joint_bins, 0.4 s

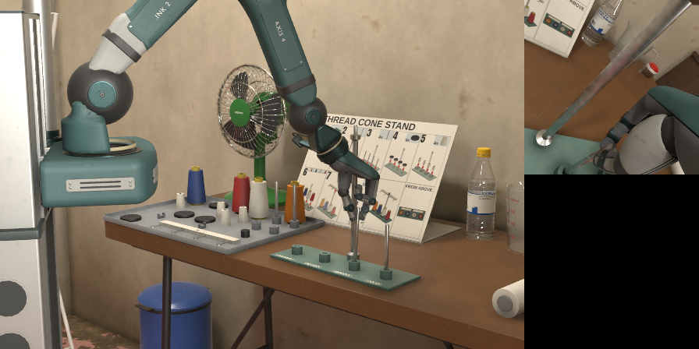R joints -5 33 124 -15 0, 556 60 866, 0 0 -100, 100 9 0, 0, tips 15 37 124, 17 55 125, 7 45 62. Torso joints 643. Base. Camera 114 -1384 1233, 17 97 -19, 99 -17 0

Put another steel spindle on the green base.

128 131 128 125 128 0 128 128 128 128 128 128 128 128 128 128 128 128 128
